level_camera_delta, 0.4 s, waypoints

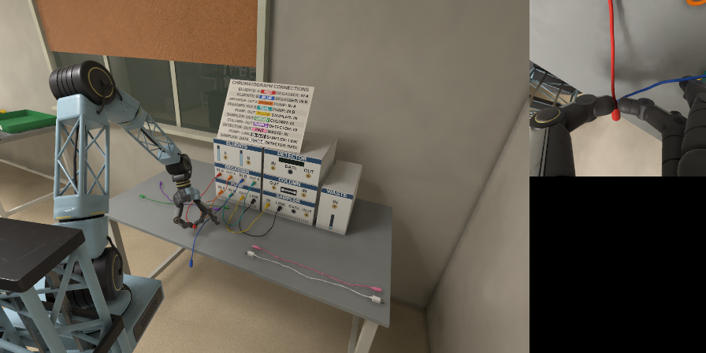R -281 724 934, 24 92 -30, 89 -8 45, 3, tips 0 -16 158, 30 95 176, 0 10 160, -30 95 177. Base. Camera 774, 2 45 89, 100 -4 0

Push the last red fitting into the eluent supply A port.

R537501474500500500497t500508496i500499500m500488493r500500500 B500500500
